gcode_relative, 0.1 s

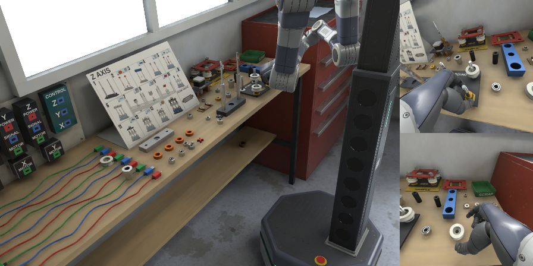R 388 -356 48, 18 50 -85, 94 -35 0, 48, tips 15 4 124, 15 89 126, 6 44 74, -10 41 66, -21 39 60. L 363 -166 33, 16 -30 -94, -88 -48 0, 9, tips 15 -30 124, 15 -62 126, 6 -45 63, -10 -43 56, -22 -41 51. Base. Camera -366 1196 698, 56 -65 -51, -79 -61 -8

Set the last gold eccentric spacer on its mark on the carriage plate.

T2 G91 G1 X-0.2 Y-0.3 Z12.7 A0.0 B0.0 C0.0 S12.4
T2 M100 (thumb) 0.4 2.1 0.2
T2 M100 (index) 0.0 -2.1 -0.1
